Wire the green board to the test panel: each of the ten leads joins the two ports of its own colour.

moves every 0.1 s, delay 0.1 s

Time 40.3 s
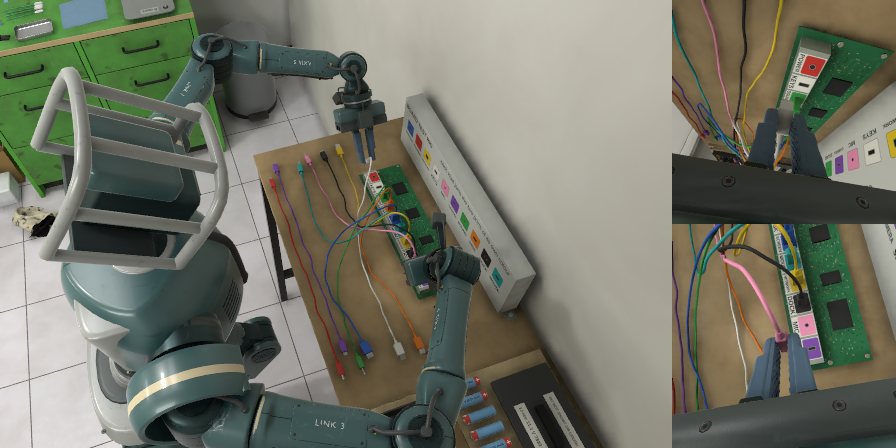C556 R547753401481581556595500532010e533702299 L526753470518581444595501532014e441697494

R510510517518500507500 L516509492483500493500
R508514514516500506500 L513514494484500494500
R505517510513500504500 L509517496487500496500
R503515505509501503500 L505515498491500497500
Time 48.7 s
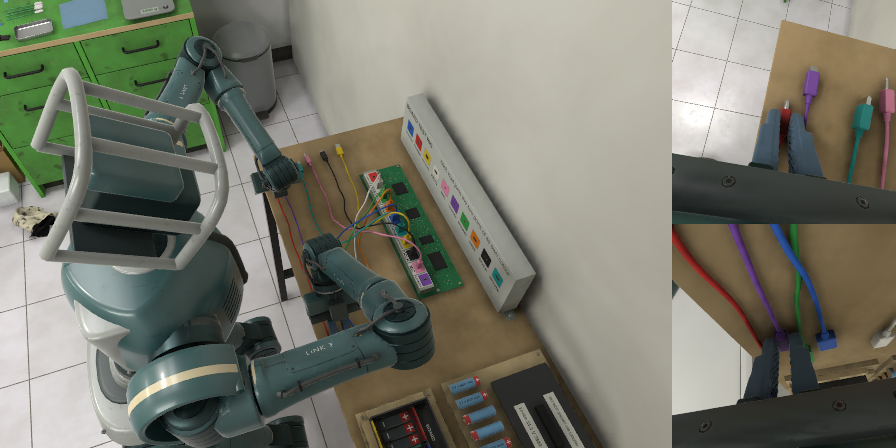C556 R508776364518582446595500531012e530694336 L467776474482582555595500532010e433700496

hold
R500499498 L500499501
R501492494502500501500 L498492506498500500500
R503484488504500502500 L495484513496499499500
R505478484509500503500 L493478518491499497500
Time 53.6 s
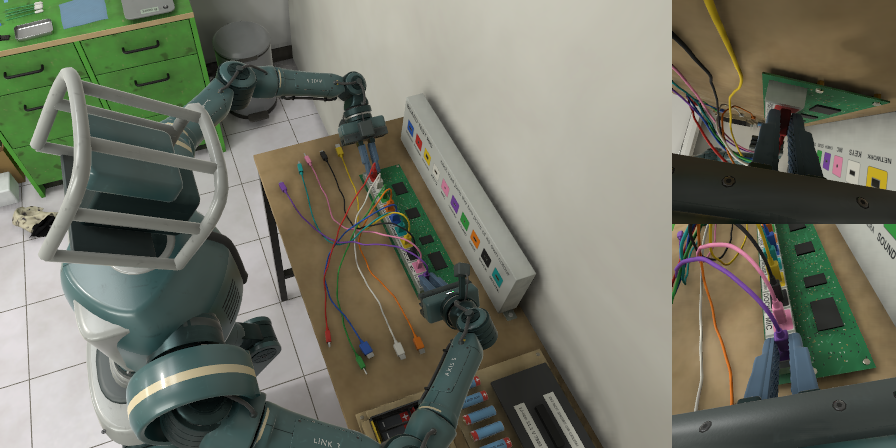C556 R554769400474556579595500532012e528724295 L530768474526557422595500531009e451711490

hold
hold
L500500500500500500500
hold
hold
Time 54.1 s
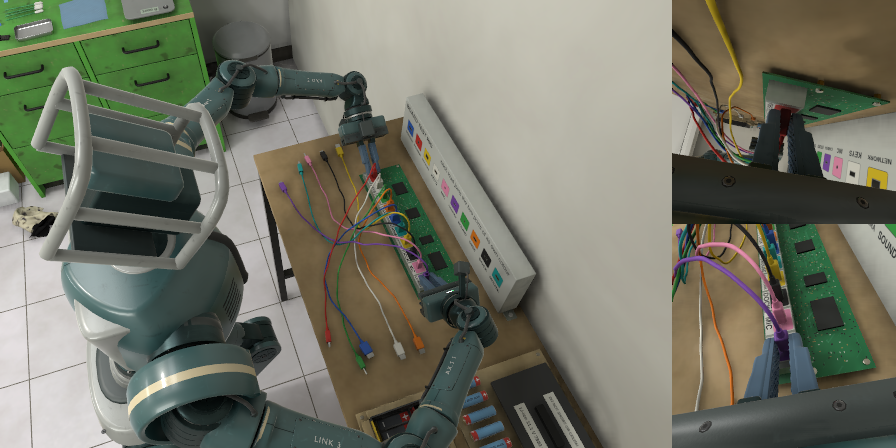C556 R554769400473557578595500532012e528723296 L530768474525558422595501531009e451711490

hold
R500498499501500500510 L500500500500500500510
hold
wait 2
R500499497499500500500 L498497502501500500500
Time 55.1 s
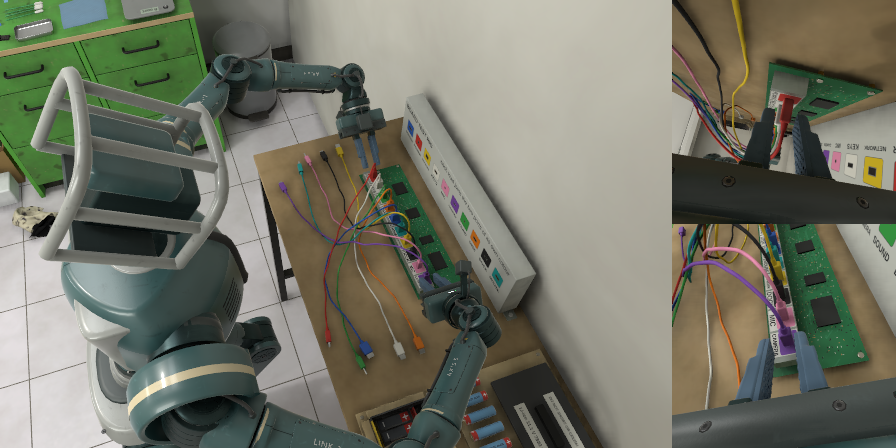C556 R554764396475561575595500532020e529719292 L528763477525562425595501532019e448707492

R491488479483499492500 L478487505517499507500
R489490479482499493500 L476490502517499508500
R487493480482499493500 L476493500517498508500
R485494481483498493500 L475495498517499507500
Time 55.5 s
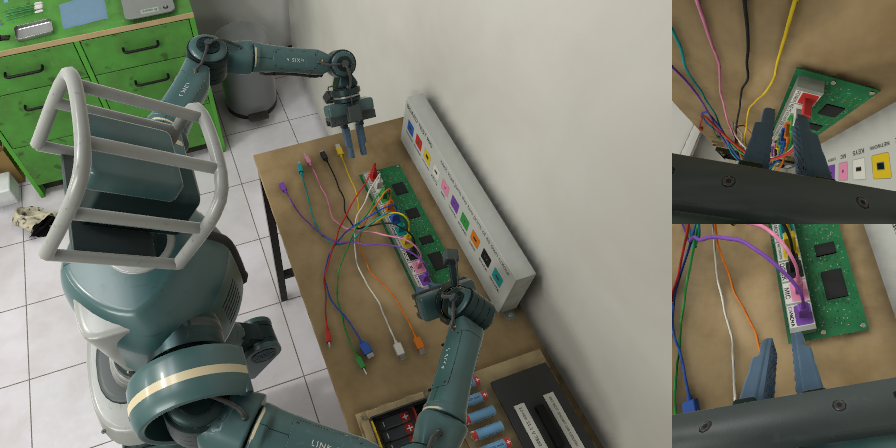C556 R550759387481580557594498534017e530705288 L518758480518581444594502534019e437698496

R483496481483498493500 L474496496517499507500
R482497482482499493500 L475497494517499508500
R481498483482499493500 L475499494517499508500
R481499483483499493500 L475500494517499507500
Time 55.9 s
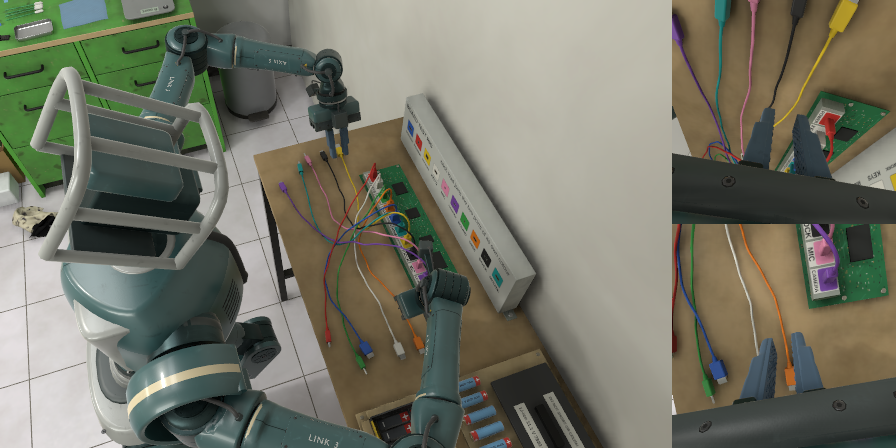C556 R543757379490594533593497536017e530695288 L507756478510594468593503537019e428693497

R480500484483499493500 L475500493517498508500
R480500484482499493500e502480518 L476501492517498508500e499492499
R481501484482499493500 L476502492517499508500
R480502484483499493500 L475502492517499508500
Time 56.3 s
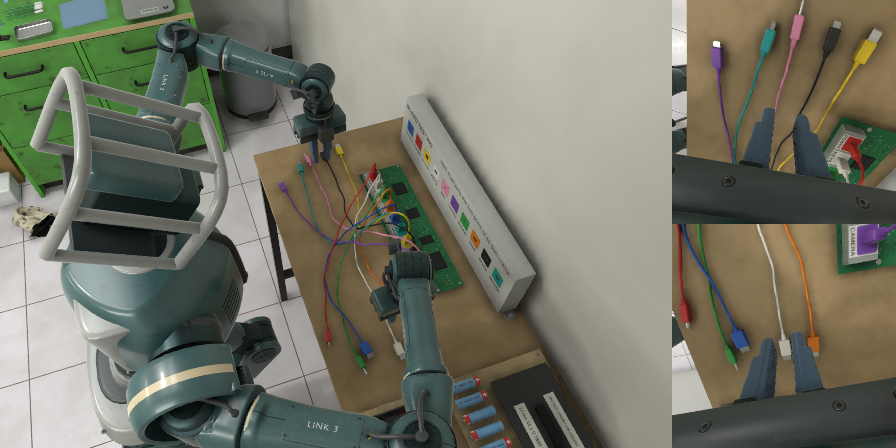C556 R534756372500600507592497538017e531687294 L496756475500600494592503540019e424691497

R480504484483499493500 L476504493517499507500
R481505484482499493500 L476505493517499507500
R481507485482498493500 L476507492516498508500
R482510486483498493500 L478510493516498508500
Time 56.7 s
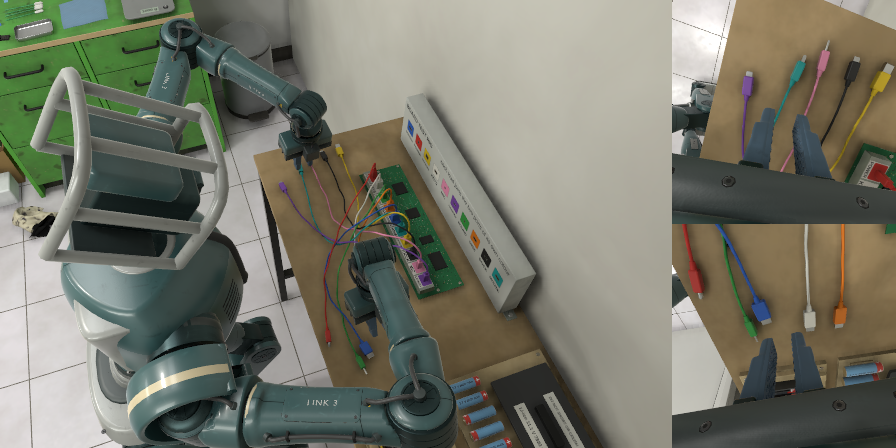C556 R525758364511597480591498541017e532682305 L485757472489597520591502542019e427689497

R484513486483499493500 L479514494517499508500
R486516489484500493500 L483516494516499507500
R491519493486499494500 L489518496513499506500e533502492
R495517496490499496500 L493517498510499504500e527502493
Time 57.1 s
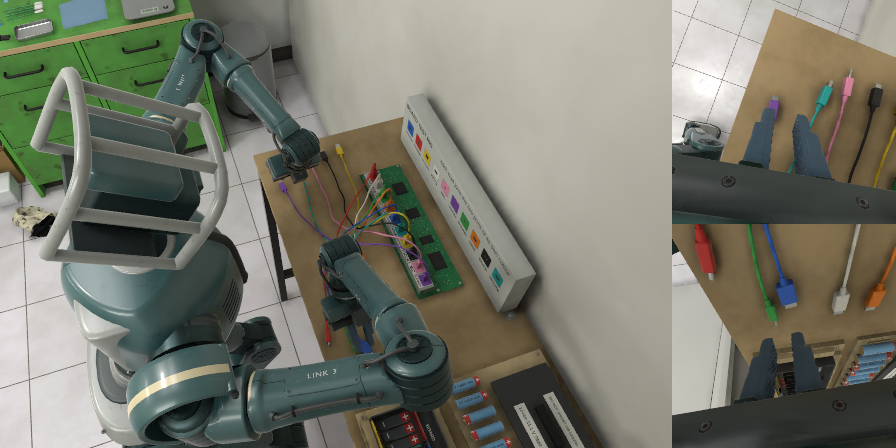C556 R518764359522587456590499543017e532683320 L476763469478587544590500544019e439689495

R498509499 L497509499
R499502500499500500500
hold
R500500500
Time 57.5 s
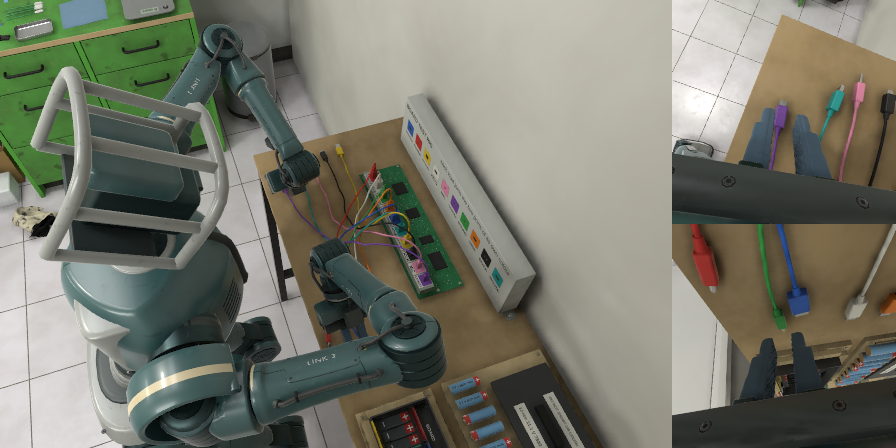C556 R516768358525582448590500544017e531686327 L474768469474582552589499545019e446690493

R499502503500500500495
R496505509
R493509515
R492514516501500501500
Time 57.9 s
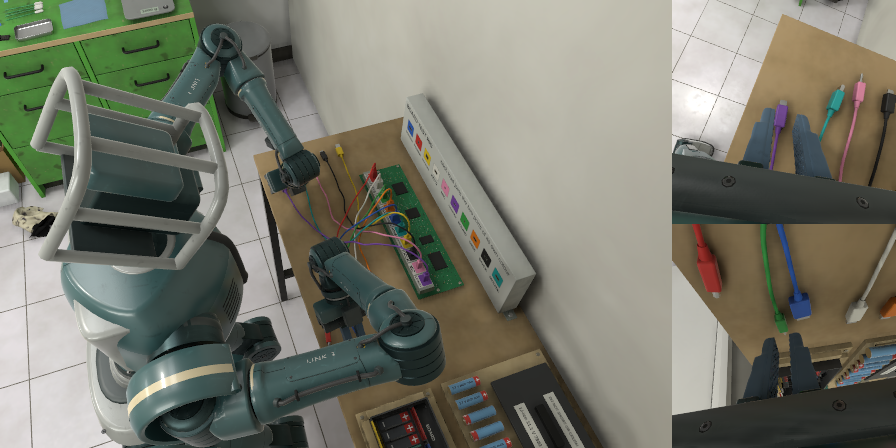C556 R516769358525582448590500544013e531688329 L474768469474582551589500545019e446690493

R493516513
R496514508
R498510504
R499505501
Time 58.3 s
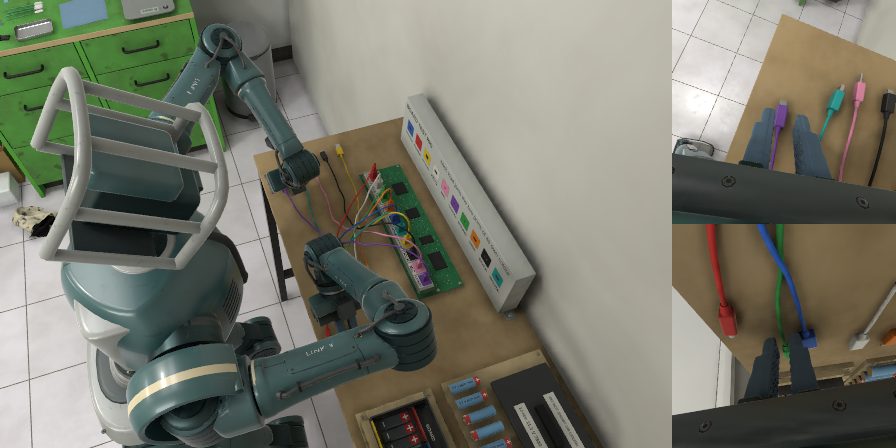C556 R513775365525582448590500544012e530693335 L474768469474582551589500545019e446690493

hold
R500500499500500500488
hold
hold
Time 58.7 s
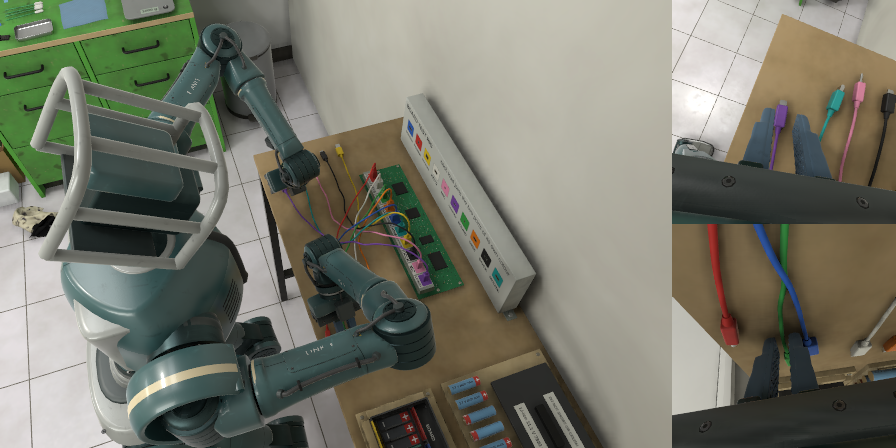C556 R513777365525582449590500544012e530694336 L474768469474582551589500545019e446690493

hold
R500500501
R499500504
R496500508
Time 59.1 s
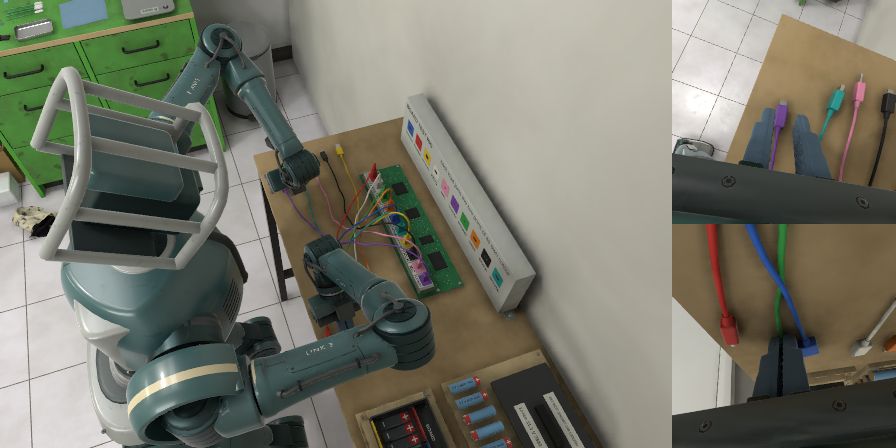C556 R513777365525582449590500544002e530694336 L474768469474582551589500545019e446690493

R493500514
R491500519
R490500520
R490500519
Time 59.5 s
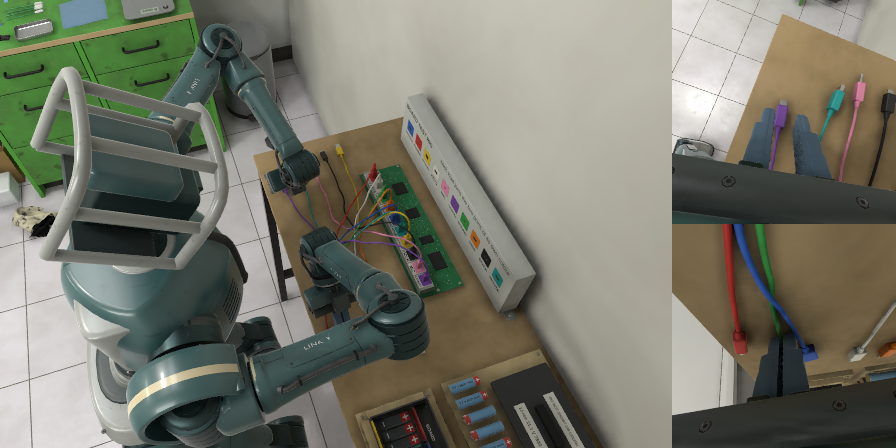C556 R510777371525582448590500543002e528695341 L474768469474582551589500545019e446690493

R492500514
R495500510500500500510
R498500506
R499500502
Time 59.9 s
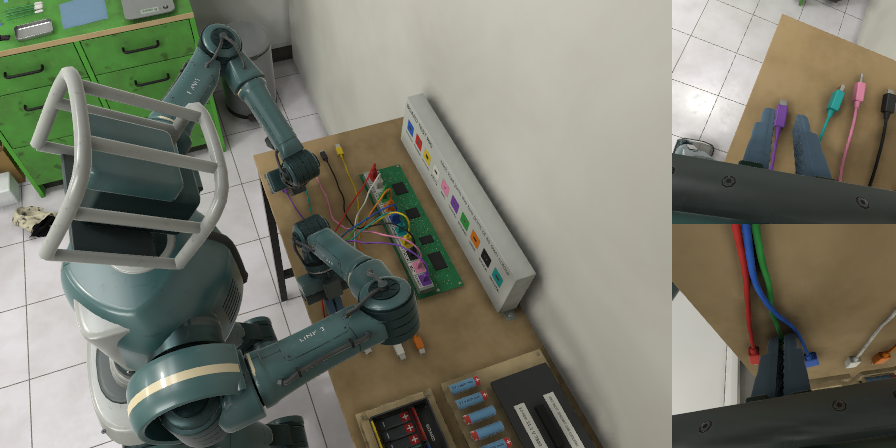C556 R507777377525582448590500543008e525697347 L474768469474582551589500545019e446690493

hold
R500499500500500500505
R501494498
R502487496e502487495
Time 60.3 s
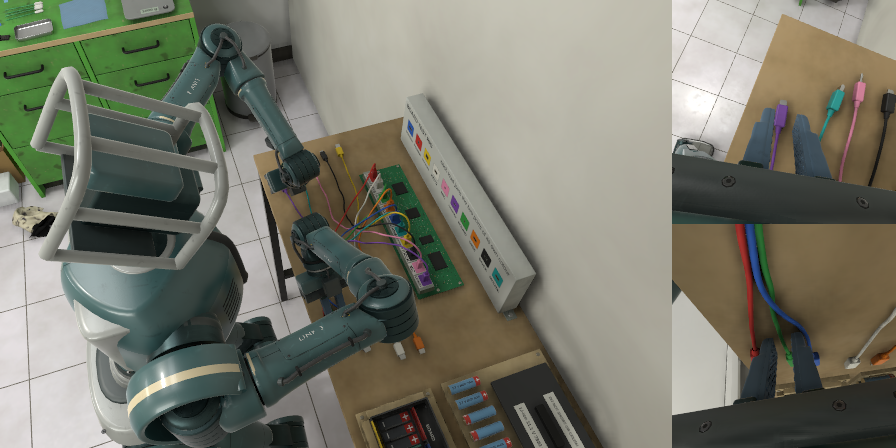C556 R506776378525582448590501543017e525697348 L474768469474582551589500545019e446690493

R504484492
R506485487
R507489485
R507493486
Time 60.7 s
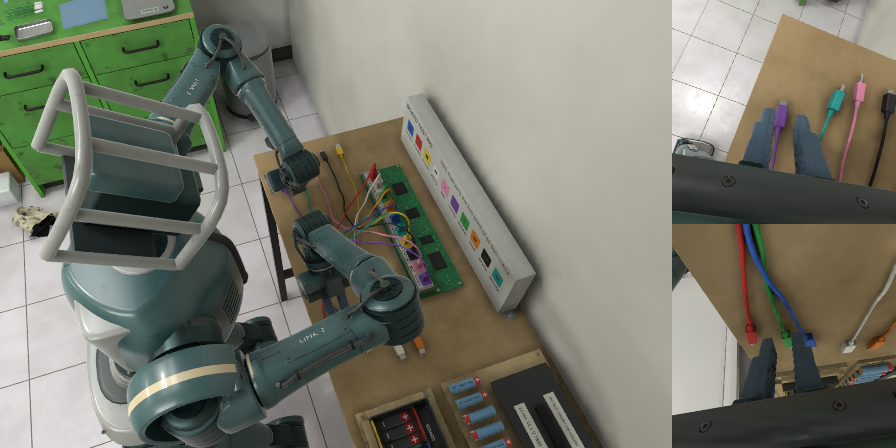C556 R508770374525582448590500544017e526691344 L474768469474582551589500545019e445690493

R504496491
hold
R500500500
hold
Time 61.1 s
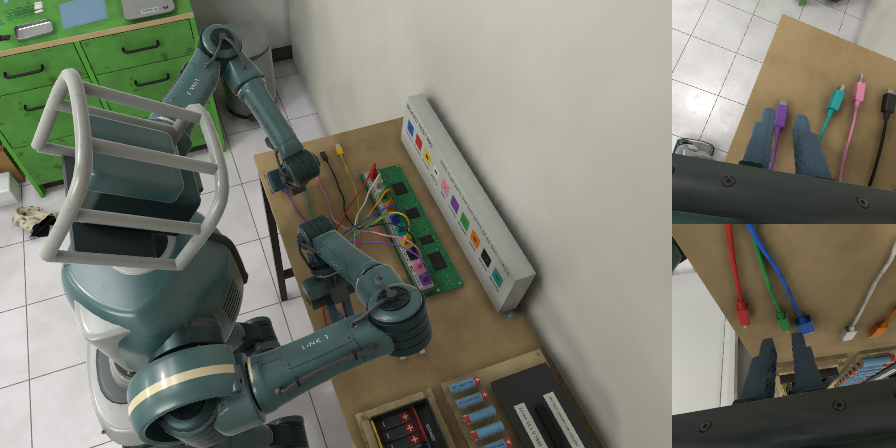C556 R510768370525582448590500543017e528689339 L474768469474582551589500545019e445690493

L500501500
R502504497500499500500 L498508503500500501500
R504510494500498500500 L496516506500499501500
R505514493500498500500 L497518505
R504515494500498500500 L499516503500500500480
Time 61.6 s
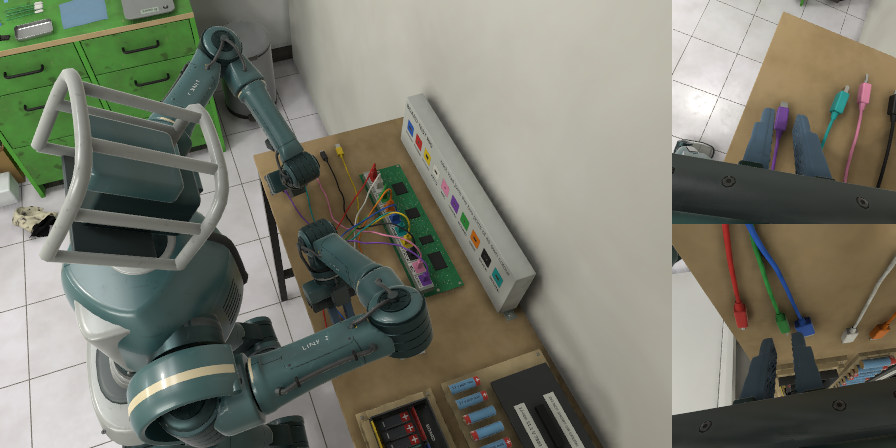C556 R511770369525582449589500545017e528690339 L473771470473582551589500546019e445692493

R502513496 L499510501
R501509499 L500503500
R501505500
hold
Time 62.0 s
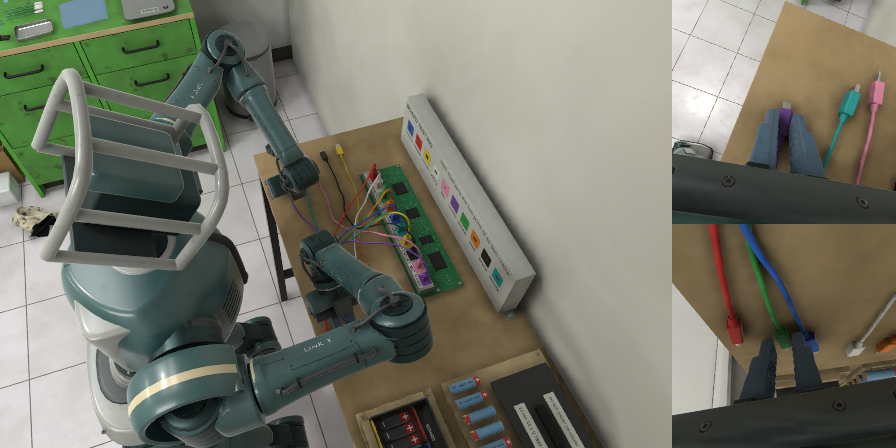C556 R512776367526582449589501546017e529693338 L473776471473582551589500546012e446694493

R500502500
R500502500500500500483
hold
hold
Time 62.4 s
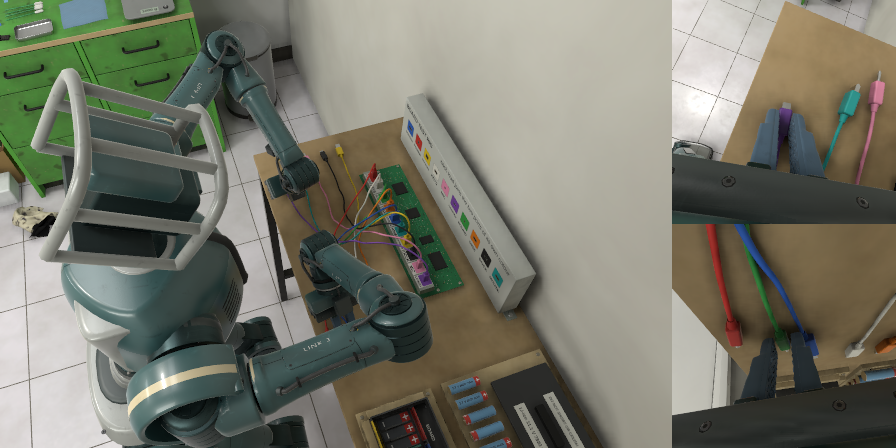C556 R512776368527582449589500547011e529693339 L473776471473582551589500546011e446694493

hold
hold
hold
L500490500500501500500
L502478499500504500500
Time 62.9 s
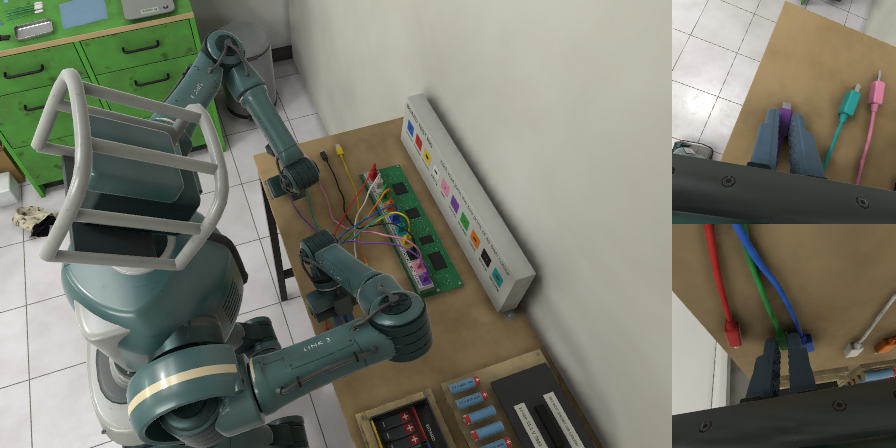C556 R512776368527582449589500547010e529693339 L473776471473582551589500546011e446694493

L505468498500509500500
L509462497500514500500e494479499
L514461494500517500500e498478497
L520464492501518500500
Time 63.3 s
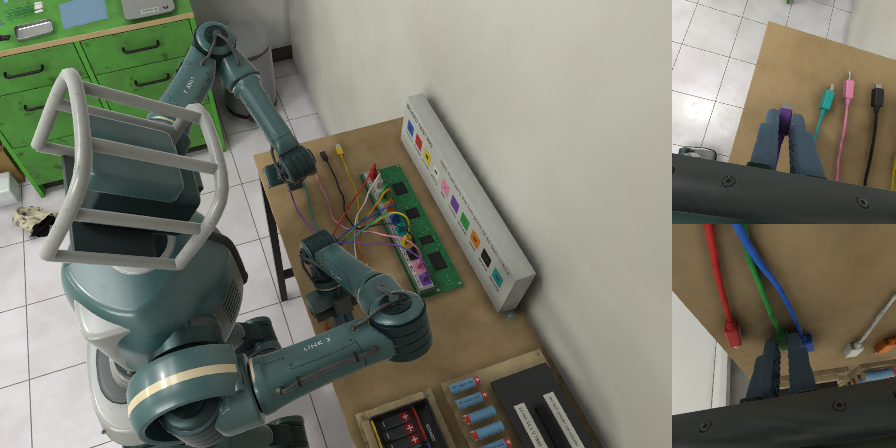C556 R512776368527582449589500547010e529693339 L475762470481582554594500534011e442688493

L526468490501518501500
L531472488500518501500
L534478487500518500500
L537482486500518499500
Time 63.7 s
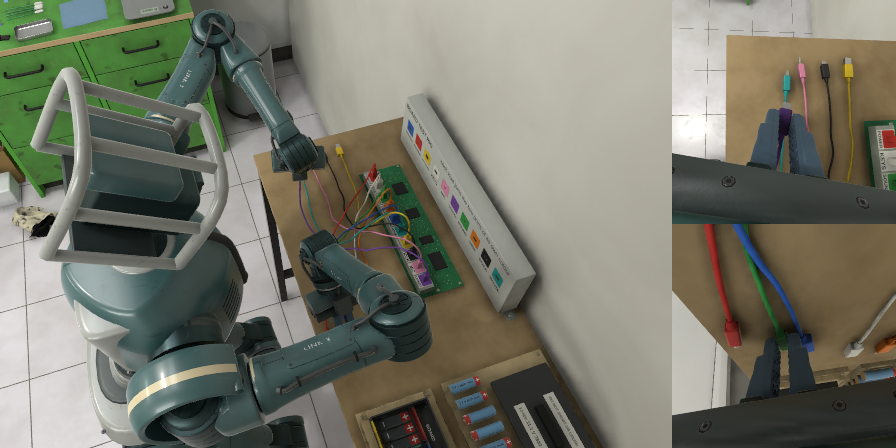C556 R512776368527582449588500547010e529693339 L486748465496582557600501506011e446680491

L539486485500518499500
L539490484500518500500
L540493484500518500500
L540496484500518500500e518493488
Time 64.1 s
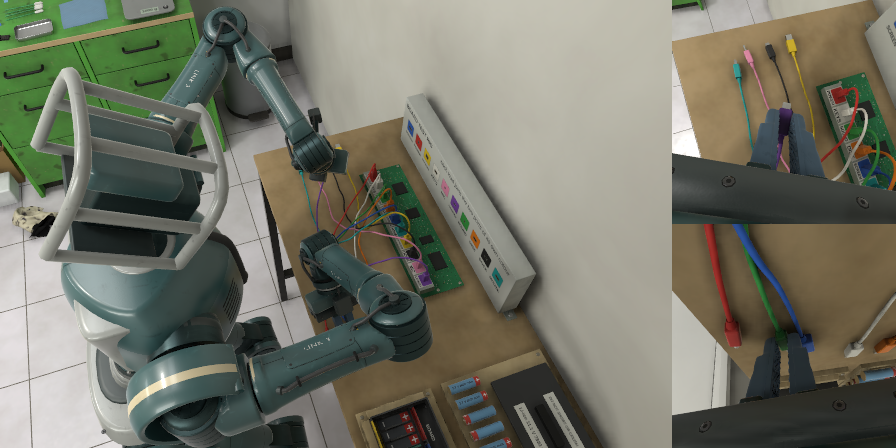C556 R512776368527582449589500547010e529693339 L503741458512582557598501478011e454675485

L540497484500518500500
L541498484499518499500
L541500484499518499500
L540500484500518500500
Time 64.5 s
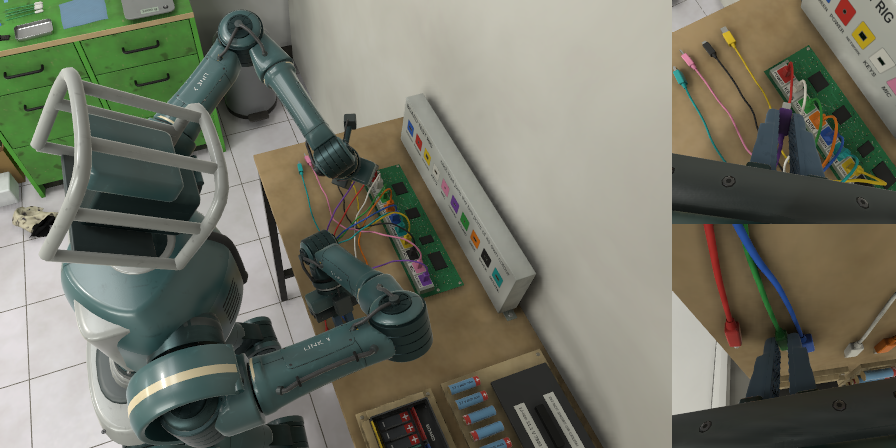C556 R512776368527582449588500547010e529693339 L519740452525582552590501455011e463674480

L540501483500518500500
L541502484500518499500
L541504484500518499500
L540506484499518500500
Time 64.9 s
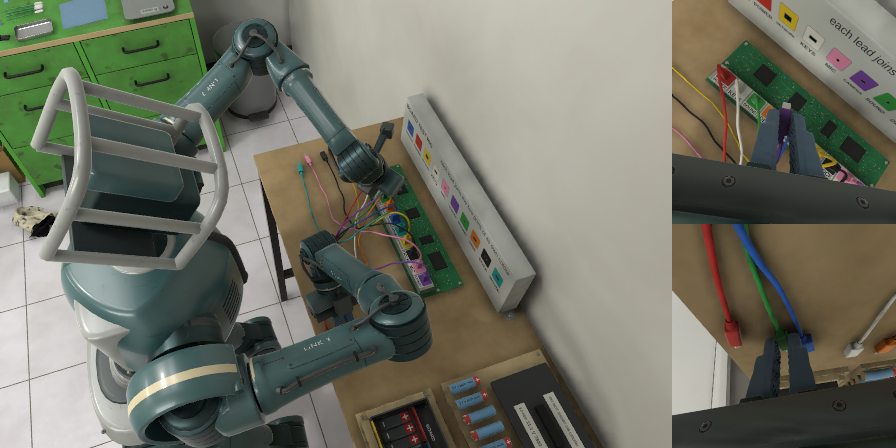C556 R512776368527582449588500547010e529693339 L539740443540582542572501430011e470675475

L538510485499518500500
L535516487500518499500
L525526493500517499500e508515497
L515533499500516500500e502516503
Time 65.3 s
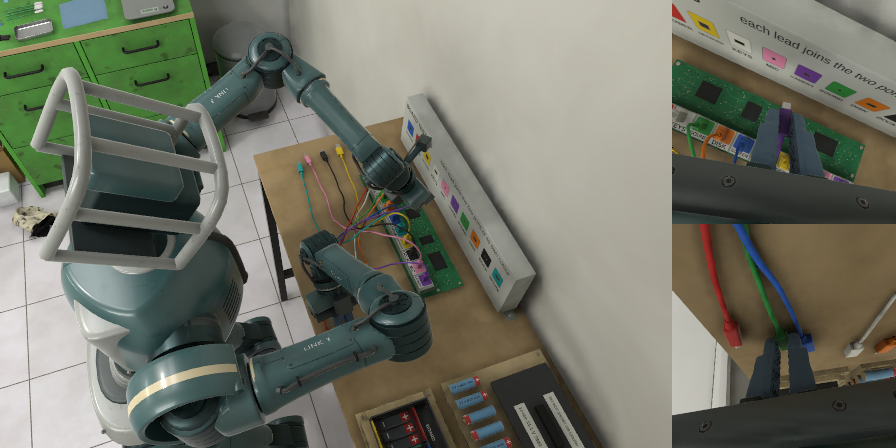C556 R512776368527582449588500547010e529693339 L556745437550582529550500413011e476680470

L513526504499512500500
L514515506499507500500
L509507504500503500500
hold
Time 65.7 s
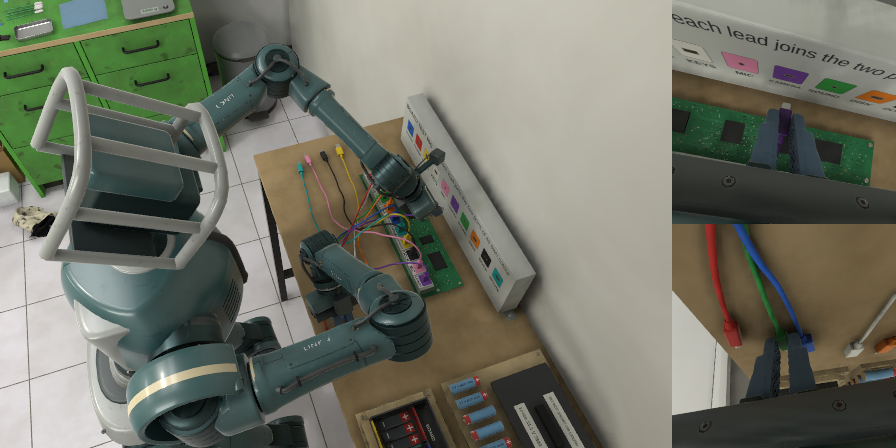C556 R512776368527582449589500547010e529693339 L563755437554582519533500406011e477686471

hold
hold
L506500504501500497500
L511499507501500495500
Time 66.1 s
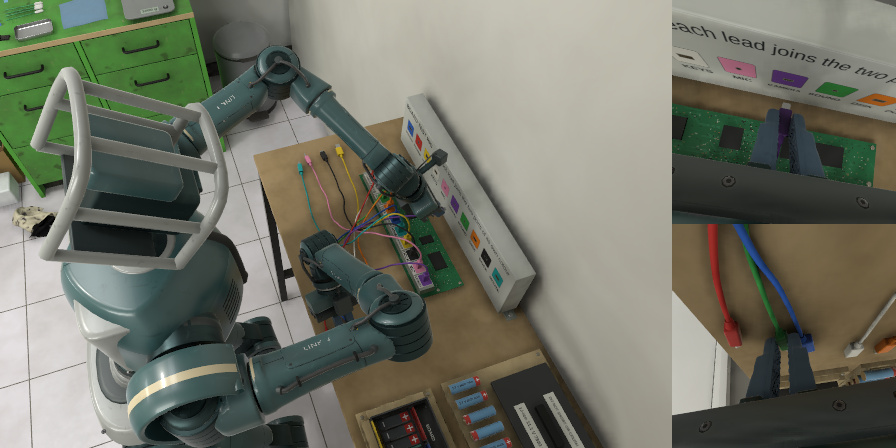C556 R512776368527582449589500547010e529693339 L564756438555581519532500405011e478686470

L510500506
L508499504
L507499502
L507500502
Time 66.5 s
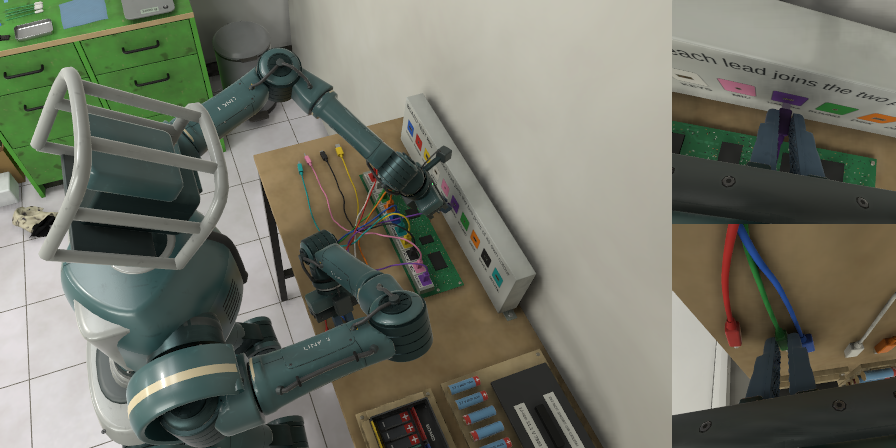C556 R512776368527582449589500547010e529693339 L568755440558579519532500405011e478687470

L507500502
L509500503
L512501504
L514501505
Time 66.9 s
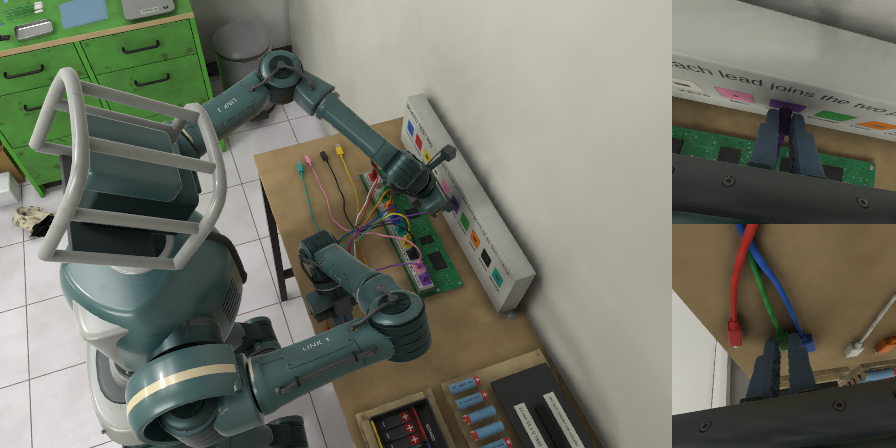C556 R512776368527582449588500547010e529693339 L570755441557580519532500405011e479688469

hold
hold
L507500503
L502501502
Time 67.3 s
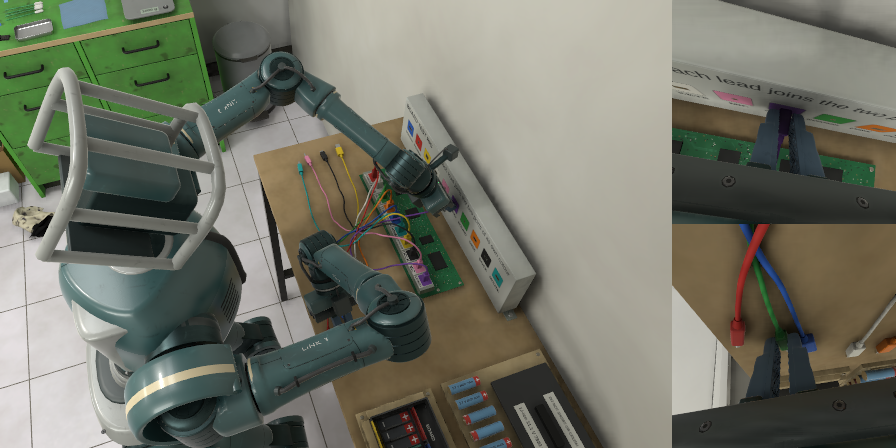C556 R512776367527582449588500547010e529693339 L571755441556580519532500405011e480688468

L500501500
L498501499
hold
L498500499
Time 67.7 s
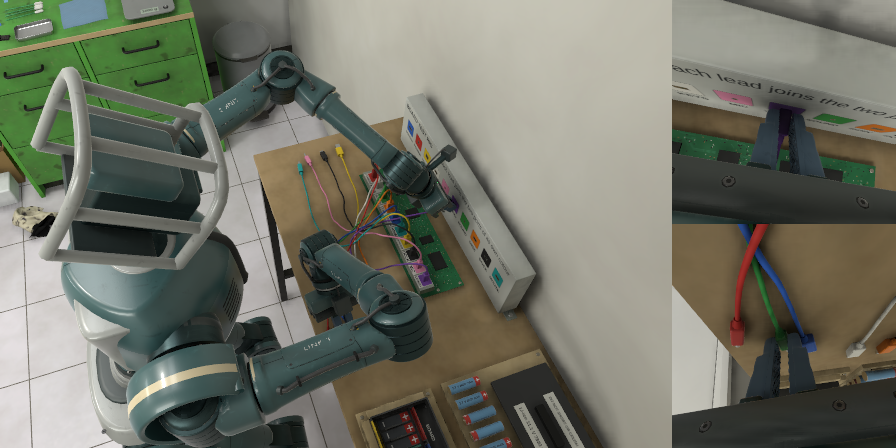C556 R512776367526582449589501546010e529693339 L571755441558579519532500405011e479688469

hold
hold
L500500500500500500500
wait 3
L500500500500500500510
hold
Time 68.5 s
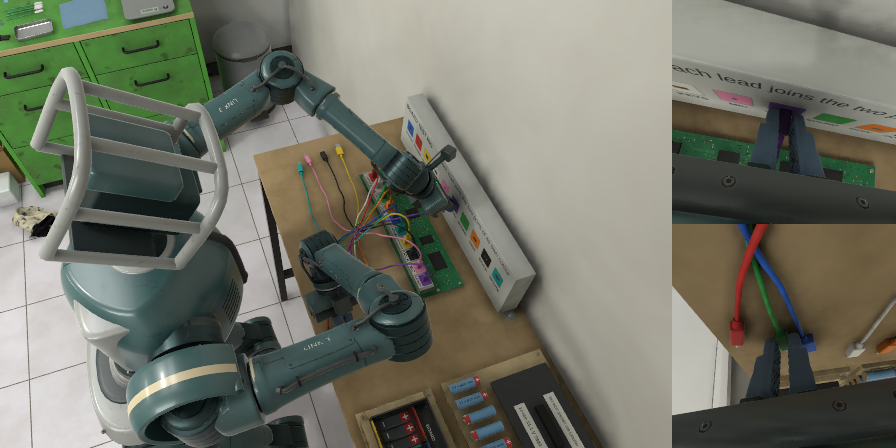C556 R512776367526582449589500546010e529693339 L571756441558579519532500405011e479688469

hold
hold
R501498500501499500500 L497497500500499500500
R501489500 L491488500500498501500
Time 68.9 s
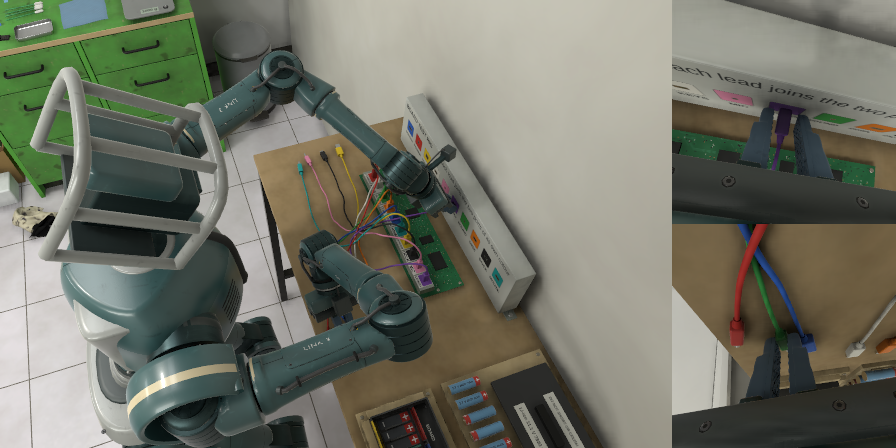C556 R512776367527582449588500547010e529693339 L570755441558579520532500405021e479688469

R501478501500496500500 L484480501500494501497
R502469503500491500500 L477476506500488500500
R504464506500487500500 L473478512500484500500
R508462510499485500500 L470482517500482500500
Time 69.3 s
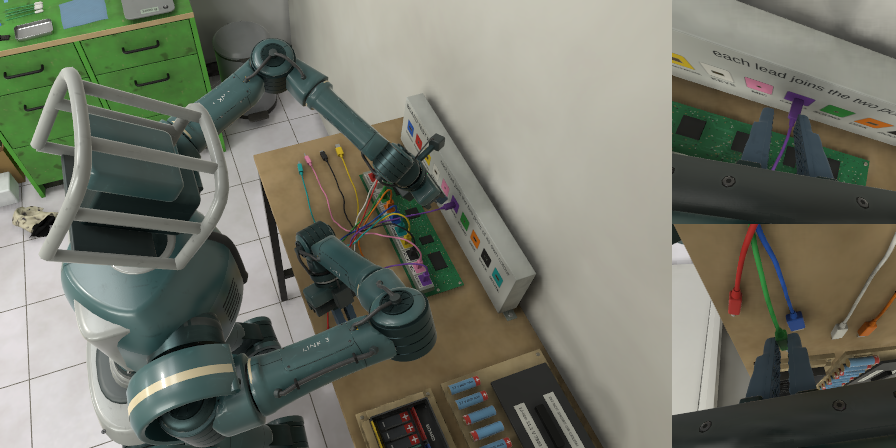C556 R512767368530582452585500553010e529687337 L564748442556579525542500409021e476683472

R512463514499484500500e491465499 L468487520499481501500
R516466519500484500500e488464501 L468491522499482501500
R518471523500483500500 L468493524500482501500
R521476526500483500500 L468496525500481501500
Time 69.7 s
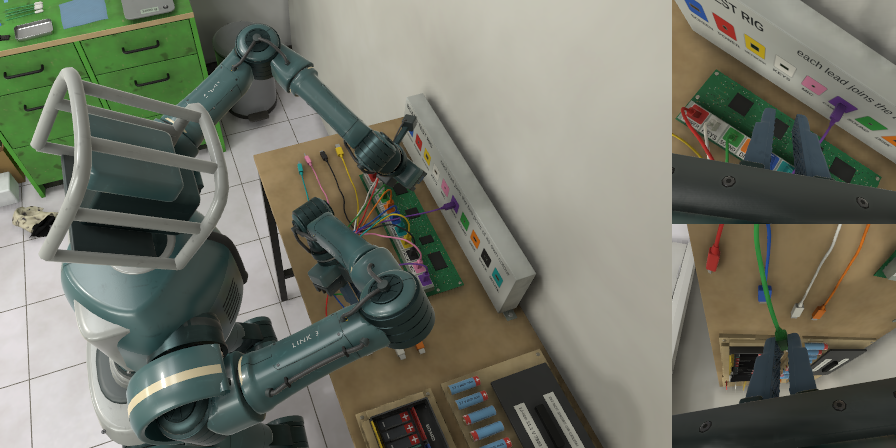C556 R519749376542582462567500574010e525673336 L548741452545580540567499426018e469678476

R525481529500484499500 L469498525500481500500
R526486531500484499500 L469499526500482500500
R526491532500483500500 L470500526499482501500
R527494532500483500500 L470501526499482501500e484498509
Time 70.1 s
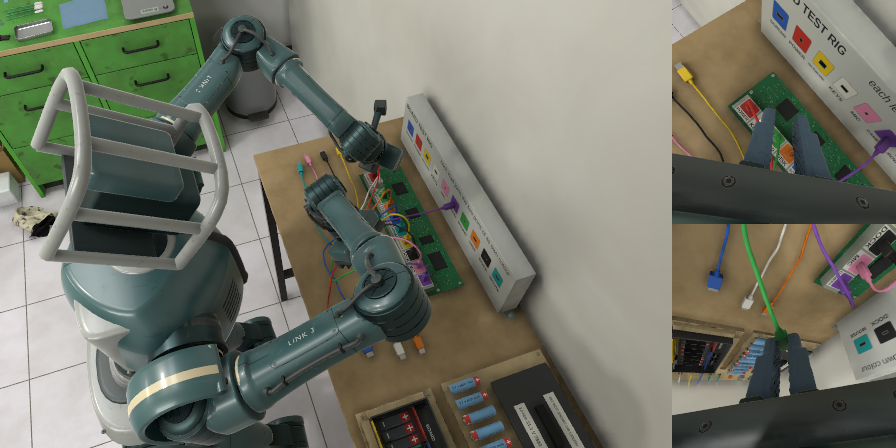C556 R530742389551582473546500589010e523669336 L534740463532580551585498448018e462678482

R527497532500483500500 L470503526500482501500
R527499532501483500500 L470504526500482500500
R527500533501484499500e502511506 L470506526499482500500
R527501533500484499500 L470508526499481501500
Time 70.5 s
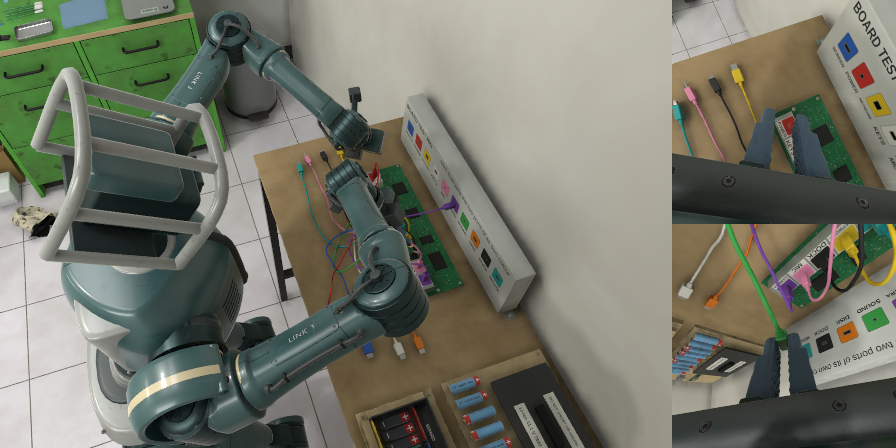C556 R542740403556582488522500597010e523671339 L521741475517581557596498474018e454678486

R527503532500483500500 L471511525500481501500
R527505532501483500500 L473516524500482501500
R526509531501483500500 L474520522500482500500
R525517528500483500500 L476524521499482500500
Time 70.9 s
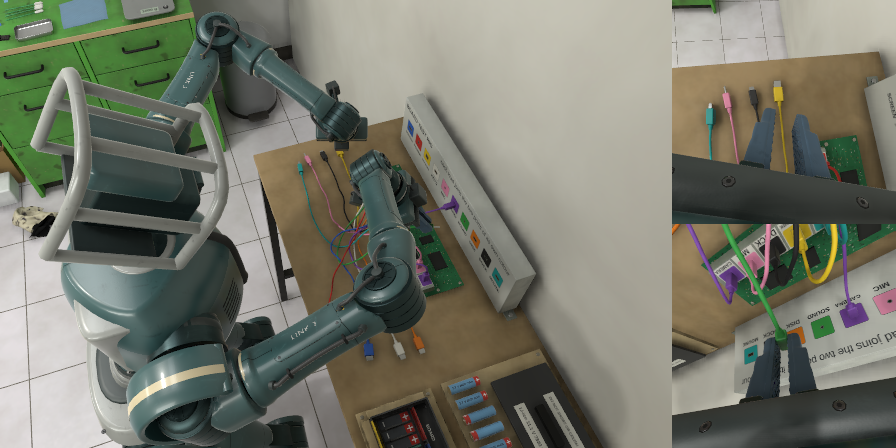C556 R553741415557582500500500600010e524676343 L510746485501581558600499499018e447682491

R521524522500484500500 L481528517499482500500
R514530513501485500500 L486533512500483501500
R510529506501488500500 L490533508500485501500
R512520504500492500500 L495528504500488500500
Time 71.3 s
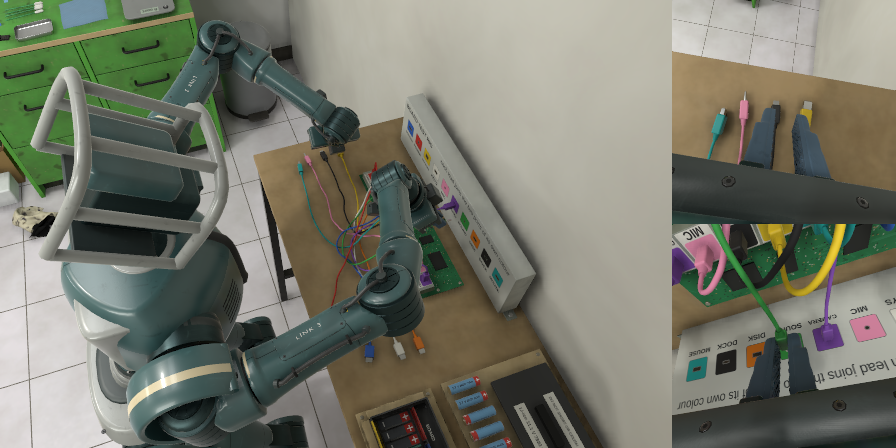C556 R562751425556582514476500597010e525685345 L501759493485582556597500526018e446688492

R512510504500495500500 L498520501500492500500
R507504502 L500510500
R502501500
hold
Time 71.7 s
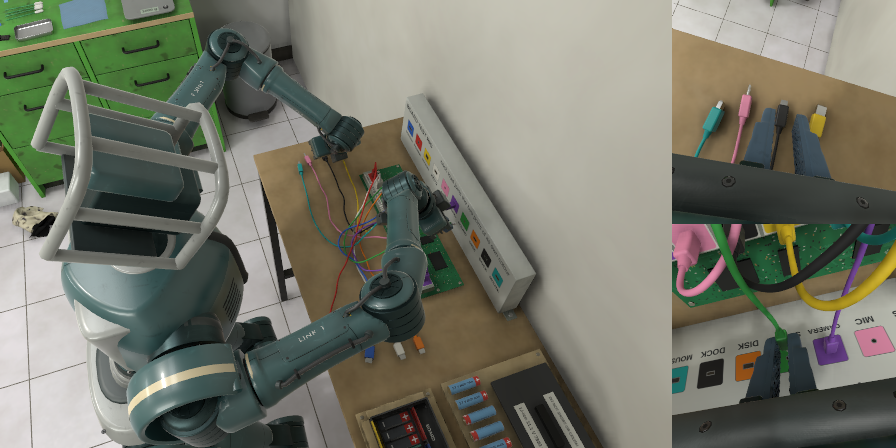C556 R567757426554582519468499595010e526689345 L499768494478581553592500538018e449692491

hold
hold
R504499501 L499505503499500499500e499497500
R508499501 L497511506499499499500e498501501
R508500501 L497514506
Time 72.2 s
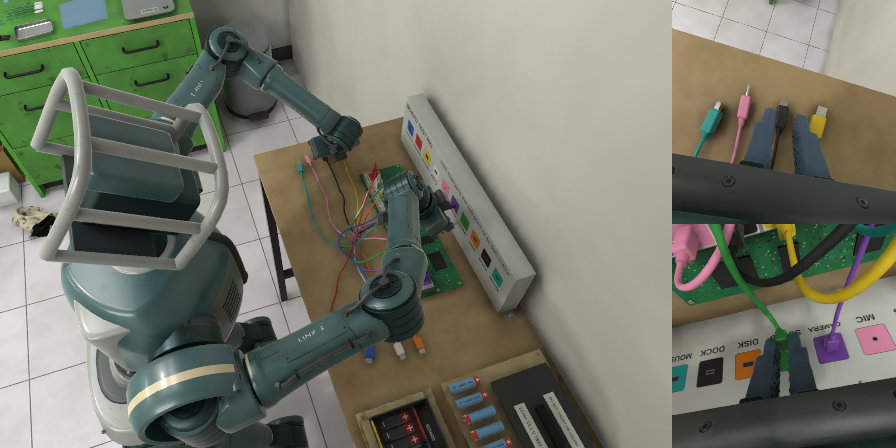C556 R568756426554582519468499595010e526689345 L499769495478582553592500538018e449691492

R507500502 L498515505
R506500502 L500512503
R506500502 L500509501500500500481
R507500503
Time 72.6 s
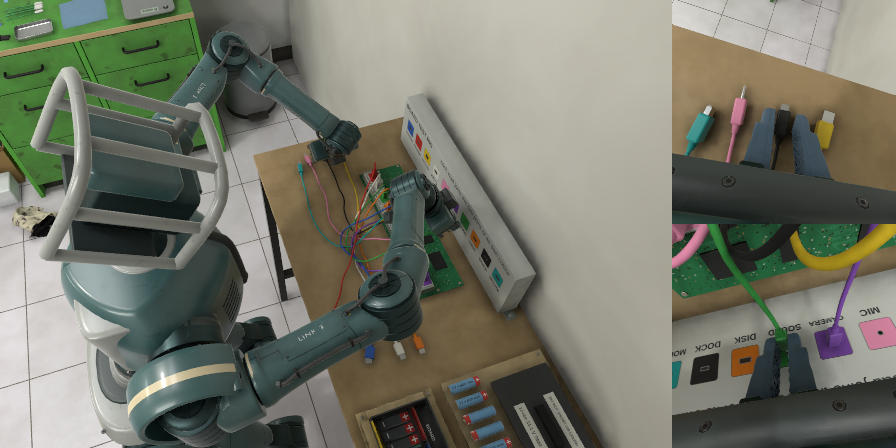C556 R571756427554582519468499595010e525690346 L499775497478582553592500539018e449694492

R508500503
R510500504500500499500 L500501500
R511501504
R512501504
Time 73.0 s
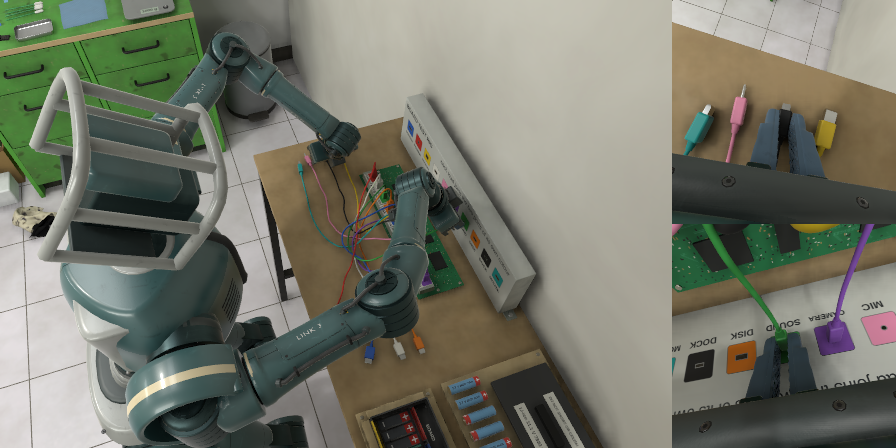C556 R573756428554582518468500595010e524692348 L498775496478582553592500539011e449694492

R514501505
hold
hold
R507500502
